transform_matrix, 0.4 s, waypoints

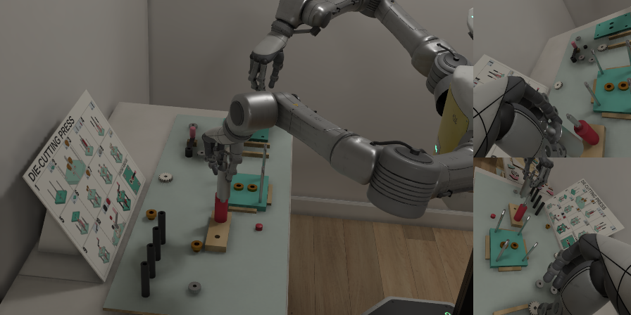R 595 -206 233, 1 0 -100, 64 77 0, 29, tips 15 28 135, 25 73 136, 7 74 135, -11 44 71. L 667 207 196, 0 0 -100, -66 75 0, 23, tips 15 -29 134, 26 -69 135, 7 -68 135, -11 -47 60. Base. Camera 561 1412 958, 6 -86 -51, -99 -10 5
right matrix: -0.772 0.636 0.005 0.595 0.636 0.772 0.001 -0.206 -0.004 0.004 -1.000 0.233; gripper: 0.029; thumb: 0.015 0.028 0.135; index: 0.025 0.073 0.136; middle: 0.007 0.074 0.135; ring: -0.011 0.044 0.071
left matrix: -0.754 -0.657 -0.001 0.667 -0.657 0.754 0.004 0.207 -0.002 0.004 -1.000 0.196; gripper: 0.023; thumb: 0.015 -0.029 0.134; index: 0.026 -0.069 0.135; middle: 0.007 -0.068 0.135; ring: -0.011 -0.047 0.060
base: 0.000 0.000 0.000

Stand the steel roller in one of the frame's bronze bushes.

right matrix: -0.780 0.626 0.000 0.594 0.626 0.780 0.000 -0.206 0.000 0.000 -1.000 0.233; thumb: 0.014 0.028 0.135; index: 0.026 0.074 0.136; middle: 0.007 0.073 0.135
left matrix: -0.765 -0.644 0.000 0.648 -0.644 0.765 0.007 0.148 -0.004 0.005 -1.000 0.241; gripper: 0.008; thumb: 0.016 -0.056 0.125; index: 0.023 -0.053 0.130; middle: 0.006 -0.055 0.129; ring: -0.011 -0.046 0.060
